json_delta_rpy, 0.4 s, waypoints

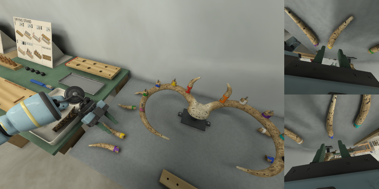R 319 -566 71, 29 67 -68, -92 39 -2, 41. L 462 138 53, -29 -65 -70, 91 -42 2, 41. Base. Head 0 46. Camera 201 0 534, 70 0 -72, 0 -100 0

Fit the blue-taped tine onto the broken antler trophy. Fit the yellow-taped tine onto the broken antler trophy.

{"right": {"position": {"x": -3.2, "y": -6.3, "z": -21.6}, "rotation": {"roll": 1.5, "pitch": 0.0, "yaw": -1.0}}, "left": {"position": {"x": -4.9, "y": 0.3, "z": -3.3}, "rotation": {"roll": -1.5, "pitch": 2.0, "yaw": 1.0}}, "base": {"forward": -0.1, "left": -0.1, "turn_left": 0.0}}
